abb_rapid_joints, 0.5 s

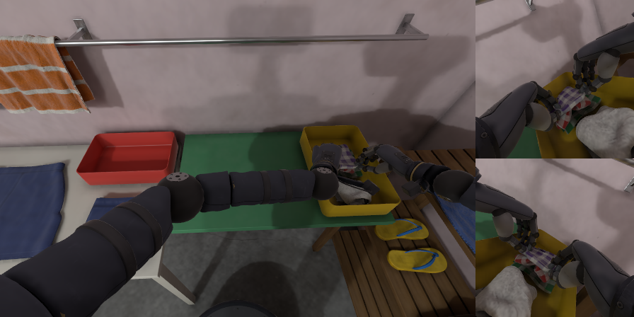R joints 65 80 -98 95 35 10 55, 546 -385 885, 36 32 -87, 86 24 45, 0, tips 15 42 123, 21 55 126, 4 55 124, -12 50 122, -27 52 110. L joints 59 -16 -92 63 -3 -55 92, 550 -295 884, 35 -33 -87, -85 26 -45, 0, tips 17 -43 121, 22 -57 125, 5 -57 124, -13 -54 122, -27 -55 109. Torso joints 711. Base. Head 0 50. Camera 127 -1 1417, 64 0 -77, 0 -100 0
T_ROB_R: MoveAbsJ [64.7,80.2,-98.5,95.3,34.6,10.2,55.1], vmax, fine, tool0;
T_ROB_R: g_MoveTo 0.0;
T_ROB_R: Set_thumb [15.3,41.7,123.1];
T_ROB_R: Set_index [21.4,54.9,125.7];
T_ROB_R: Set_middle [3.9,54.8,124.3];
T_ROB_R: Set_ring [-12.4,50.2,121.7];
T_ROB_R: Set_little [-27.5,52.2,109.6];
T_ROB_L: MoveAbsJ [59.1,-16.5,-91.7,63.2,-3.1,-54.7,91.7], vmax, fine, tool0;
T_ROB_L: g_MoveTo 0.0;
T_ROB_L: Set_thumb [16.5,-43.4,121.3];
T_ROB_L: Set_index [21.6,-57.2,124.6];
T_ROB_L: Set_middle [4.6,-56.5,123.9];
T_ROB_L: Set_ring [-12.6,-53.6,121.5];
T_ROB_L: Set_little [-27.4,-55.4,109.4];
Set_torso [710.5];
Set_base [0.0,0.0,0.0];
Set_head [0.0,50.1];

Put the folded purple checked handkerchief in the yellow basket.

T_ROB_R: MoveAbsJ [103.1,75.3,-138.8,95.3,-1.7,7.2,99.3], vmax, fine, tool0;
T_ROB_R: g_MoveTo 14.9;
T_ROB_R: Set_thumb [15.2,31.0,124.4];
T_ROB_R: Set_index [20.9,62.3,125.3];
T_ROB_R: Set_middle [3.8,61.4,125.5];
T_ROB_R: Set_ring [-12.4,61.7,121.6];
T_ROB_R: Set_little [-27.3,64.0,109.5];
T_ROB_L: MoveAbsJ [61.2,-17.9,-87.3,60.7,12.3,-56.2,79.1], vmax, fine, tool0;
T_ROB_L: g_MoveTo 14.5;
T_ROB_L: Set_thumb [15.2,-31.1,124.2];
T_ROB_L: Set_index [21.5,-61.2,125.6];
T_ROB_L: Set_middle [3.6,-61.6,125.1];
T_ROB_L: Set_ring [-12.6,-61.7,121.5];
T_ROB_L: Set_little [-27.3,-62.7,109.4];
Set_head [0.1,50.1];
